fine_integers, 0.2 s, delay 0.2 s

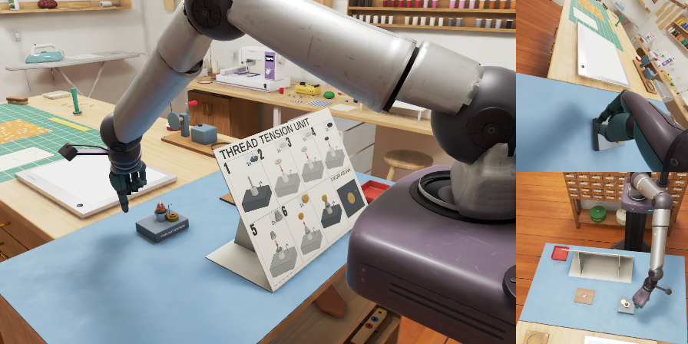R 738 86 102, 0 0 -100, 86 -51 0, 0, tips 15 40 125, 16 53 126, 7 43 74, -10 40 66, -21 40 60. Base. Camera -49 541 546, 60 -70 -39, -76 -65 -1
73838,8594,10228,27331,15477,17,0,1506,4003,12472,1640,5294,12594,655,4332,7387,-1016,3993,6622,-2123,3952,5992,0,0,0

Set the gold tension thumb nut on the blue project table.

73176,7376,11847,28451,13356,1345,2173,1506,2103,12472,1460,7249,12504,656,4334,7400,-950,3995,6569,-2097,3953,5993,-6,10,0
